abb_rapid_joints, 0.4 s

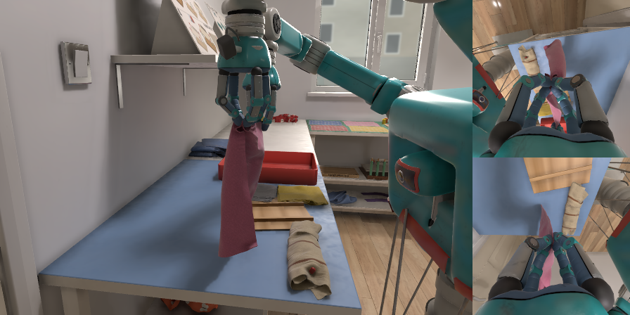R joints 117 51 -78 94 122 -87 -66, 443 -83 265, -3 19 -98, -71 69 15, 0, tips 0 -4 123, 8 0 126, 0 8 127, -6 0 125. L joints 132 50 -95 85 -51 92 94, 460 122 300, 0 0 -100, 82 58 0, 4, tips 0 8 119, 8 0 120, 0 -9 120, -8 0 120. Torso joints 296. Base. Camera 405 646 371, 12 -96 -24, -99 -13 0
T_ROB_R: MoveAbsJ [116.7,51.1,-77.5,93.5,122.2,-86.7,-66.2], vmax, fine, tool0;
T_ROB_R: g_MoveTo 0.0;
T_ROB_R: Set_thumb [0.0,-4.2,123.5];
T_ROB_R: Set_index [7.9,0.0,126.0];
T_ROB_R: Set_middle [0.0,8.0,126.6];
T_ROB_R: Set_ring [-6.4,0.0,125.3];
T_ROB_L: MoveAbsJ [131.7,49.6,-95.3,85.1,-51.3,91.9,94.2], vmax, fine, tool0;
T_ROB_L: g_MoveTo 3.6;
T_ROB_L: Set_thumb [0.0,7.6,119.0];
T_ROB_L: Set_index [7.8,0.0,119.6];
T_ROB_L: Set_middle [0.0,-9.4,119.6];
T_ROB_L: Set_ring [-8.4,0.0,119.8];
Set_torso [296.0];
Set_base [0.0,0.0,0.0];

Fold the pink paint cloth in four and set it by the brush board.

T_ROB_R: MoveAbsJ [122.7,46.2,-80.8,87.7,121.0,-95.0,-63.4], vmax, fine, tool0;
T_ROB_R: Set_thumb [0.0,19.8,106.2];
T_ROB_R: Set_index [-28.8,0.0,94.4];
T_ROB_R: Set_middle [0.0,-31.0,95.3];
T_ROB_R: Set_ring [27.6,0.0,95.3];
T_ROB_L: MoveAbsJ [131.3,50.0,-97.0,87.2,-51.5,89.6,100.8], vmax, fine, tool0;
T_ROB_L: g_MoveTo 0.0;
T_ROB_L: Set_thumb [0.0,-4.4,110.9];
T_ROB_L: Set_index [-14.8,0.0,103.5];
T_ROB_L: Set_middle [0.0,14.7,102.5];
T_ROB_L: Set_ring [14.4,0.0,103.5];
Set_base [0.1,0.0,0.0];
